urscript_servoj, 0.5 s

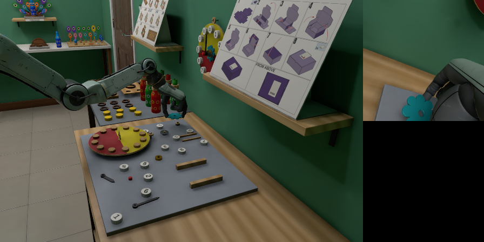R joints 17 40 65 -24 -76 41, 765 -282 73, 1 0 -100, 53 -85 1, 35, tips 20 19 148, 19 94 150, 8 53 76, -13 51 68. Torso joints 605. Base. Camera -303 -932 610, 79 45 -42, 51 -86 2
servoj([0.3011, 0.6950, 1.1329, -0.4190, -1.3221, 0.7114])
rq_move(176)
set_thumb([0.020, 0.019, 0.148])
set_index([0.019, 0.094, 0.150])
set_middle([0.008, 0.053, 0.076])
set_ring([-0.013, 0.051, 0.068])
set_torso([0.605])
set_base([0.000, 0.000, 0.0000])

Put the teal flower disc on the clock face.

servoj([0.2951, 0.4525, 1.6385, -0.4084, -1.5690, 0.6087])
rq_move(210)
set_thumb([0.020, 0.032, 0.147])
set_index([0.021, 0.081, 0.148])
